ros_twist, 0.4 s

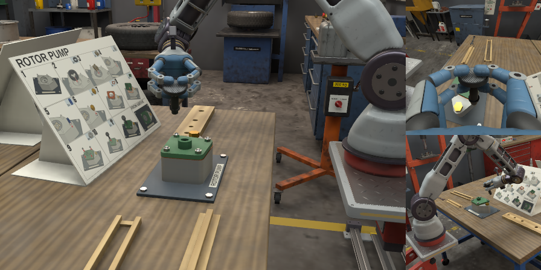R 772 60 184, -24 90 -37, 97 26 1, 6, tips 19 -13 129, 18 8 129, -18 14 131, -18 -14 131. Base. Camera 554 924 405, 16 -92 -34, -98 -18 1

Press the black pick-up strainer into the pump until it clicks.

twist: {linear: {x: -0.079, y: 0.147, z: -0.029}, angular: {x: 0.75, y: 0.09, z: -0.53}}
gripper: {position: 0.001}
thumb: {thumb_x: 0.000, thumb_y: 0.027, thumb_z: -0.016}
index: {index_x: 0.000, index_y: -0.035, index_z: -0.021}
middle: {middle_x: 0.000, middle_y: -0.037, middle_z: -0.026}
ring: {ring_x: 0.000, ring_y: 0.037, ring_z: -0.026}
cmd_vel: {linear: {x: 0.000, y: 0.000}, angular: {z: 0.000}}
